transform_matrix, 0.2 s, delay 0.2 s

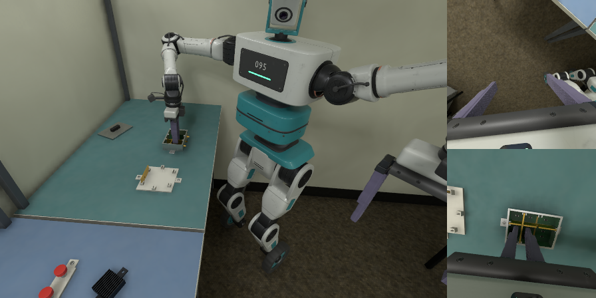R 331 -275 41, 0 0 -100, -68 -74 0, 18. L 352 529 280, 0 0 -100, 0 -100 0, 128. Base. Camera 730 492 608, -54 -60 -59, -77 64 6
right matrix: 0.737 -0.676 0.001 0.331 -0.676 -0.737 0.000 -0.275 0.001 -0.001 -1.000 0.041; gripper: 0.018
left matrix: 1.000 0.002 0.001 0.352 0.002 -1.000 0.000 0.529 0.001 0.000 -1.000 0.280; gripper: 0.128
base: 0.000 0.000 0.000

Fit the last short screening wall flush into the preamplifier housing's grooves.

right matrix: 0.621 -0.784 0.001 0.350 -0.784 -0.621 -0.003 -0.264 0.004 0.001 -1.000 0.076; gripper: 0.040
